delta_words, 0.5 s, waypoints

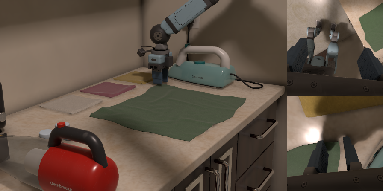R 56 419 1567, 0 100 0, 54 0 84, 31. L 89 -48 814, 0 100 0, -20 0 98, 94. Camera 440, -1 29 96, 100 2 0

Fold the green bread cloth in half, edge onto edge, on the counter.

R right 1 down 12 ccw 1 L right 0
